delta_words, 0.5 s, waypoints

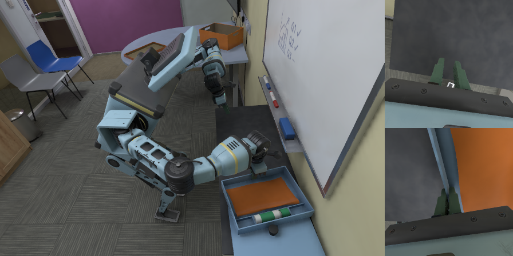R 167 802 570, 0 100 2, 19 2 -98, 4. L 105 744 976, 33 94 -1, -5 0 -100, 21. Base. Camera 855, -8 65 75, 99 13 0

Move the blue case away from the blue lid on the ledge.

R left 1 up 20 away 19 tipnear 1 close 4 L right 0 B500500500
